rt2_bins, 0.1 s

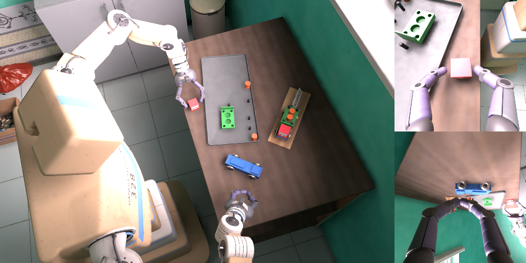R 425 -149 113, 51 48 -71, -68 73 0, 0, tips 0 -8 145, 0 6 146. L 405 315 27, 0 -64 -77, -100 0 0, 53, tips 0 35 146, 0 -34 146. Base. Camera 222 -399 1257, 11 42 -90, 93 -37 -6

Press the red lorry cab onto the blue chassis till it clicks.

0 128 128 128 128 128 128 255 128 128 128 128 128 128 128 128 127 128 128 129 166 128 126 128 128 130 128 128 128 128
